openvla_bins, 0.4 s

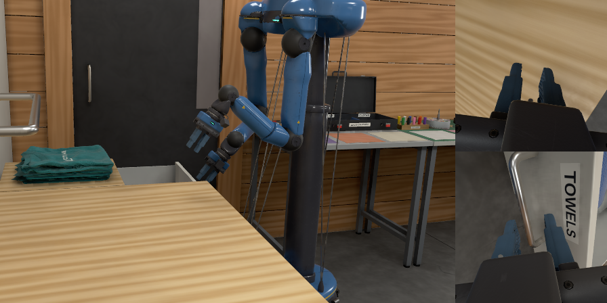R -107 122 2249, -63 78 -2, -71 -58 -40, 32. L -122 -18 1868, -56 83 1, 76 51 39, 24. Base. Camera 1384, 4 -97 -23

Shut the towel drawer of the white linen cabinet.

127 139 130 128 128 128 95 133 124 123 129 127 130 64 128 128 128
